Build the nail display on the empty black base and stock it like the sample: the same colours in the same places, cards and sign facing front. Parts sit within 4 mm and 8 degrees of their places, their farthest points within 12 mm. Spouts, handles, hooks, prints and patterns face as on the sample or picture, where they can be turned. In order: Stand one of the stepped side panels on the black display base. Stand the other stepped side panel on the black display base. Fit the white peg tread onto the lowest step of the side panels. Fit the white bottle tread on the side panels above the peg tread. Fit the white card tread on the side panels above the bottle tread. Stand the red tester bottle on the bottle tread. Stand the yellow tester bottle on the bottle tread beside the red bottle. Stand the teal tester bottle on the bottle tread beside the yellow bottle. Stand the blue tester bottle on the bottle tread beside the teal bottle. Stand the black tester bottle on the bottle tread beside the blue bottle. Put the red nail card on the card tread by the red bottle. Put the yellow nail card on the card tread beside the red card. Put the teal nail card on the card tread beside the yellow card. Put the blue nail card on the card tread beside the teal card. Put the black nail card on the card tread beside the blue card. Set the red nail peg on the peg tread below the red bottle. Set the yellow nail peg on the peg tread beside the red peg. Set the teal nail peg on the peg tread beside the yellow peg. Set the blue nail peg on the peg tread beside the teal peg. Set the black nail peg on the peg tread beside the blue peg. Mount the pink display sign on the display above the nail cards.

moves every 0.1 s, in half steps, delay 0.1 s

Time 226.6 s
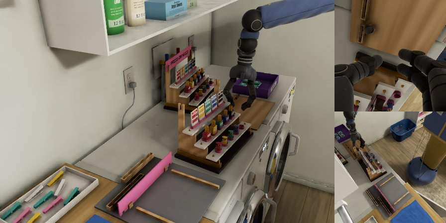C527 R571656569488598486594507466028t500474677i515524678m485524678e685540560

R469520550495520507500
R480510527499512504500
R490502509501506503500
R496498500501502503500
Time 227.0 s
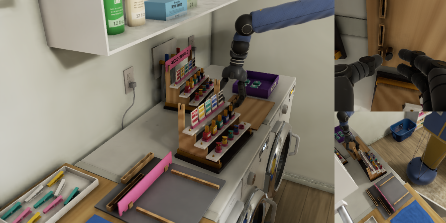C527 R566661579483597483588507453028t500474677i515524678m485524678e681545560

hold
hold
R500502496
R500510496500502500500
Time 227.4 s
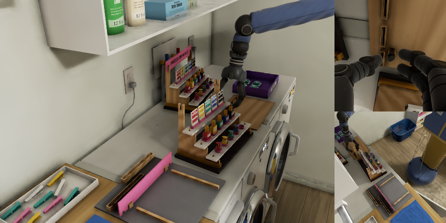C527 R565661580482597483588508453028t500474677i515524678m485524678e681545560

R501518496
R501524496
R501524496
R499518497t500504500i500496500m500497500
